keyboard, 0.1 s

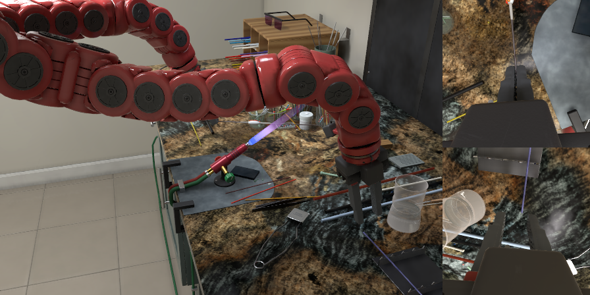R 262 526 685, 24 97 7, -92 24 -30, 28. L -33 507 1073, 41 91 2, -10 7 -99, 1. Camera 597, -1 48 88, 100 3 0

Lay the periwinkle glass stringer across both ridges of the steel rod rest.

R> r8 z5 L> x1
